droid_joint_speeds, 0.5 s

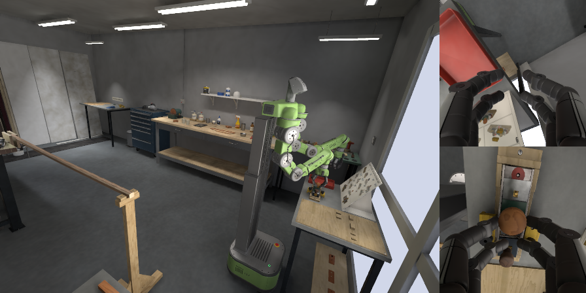R joints -51 1 34 84 105 165 147, 339 128 72, 0 0 -100, 99 16 0, 33, tips 18 -24 147, 18 25 146, -18 13 144, -18 -14 144. L joints 38 1 60 57 107 163 -54, 441 476 135, 0 0 -100, 54 84 -1, 26, tips 18 21 146, 18 -21 147, -18 -21 147, -18 21 147. Torso joints 797. Base. Camera 278 -1432 766, -44 84 -32, 87 49 8

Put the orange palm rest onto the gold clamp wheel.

[0.00, 0.00, 0.00, 0.00, 0.00, 0.00, 0.00, 0.63, -0.001, -0.029, 0.005, 0.000, 0.038, 0.007, 0.000, 0.024, 0.003, 0.000, -0.024, 0.003, 0.00, 0.00, 0.00, 0.00, 0.00, 0.00, 0.00, 0.80, 0.000, 0.000, 0.000, 0.000, 0.000, 0.000, 0.000, 0.000, 0.000, 0.000, 0.000, 0.000, 0.000, 0.000, 0.000, 0.000]
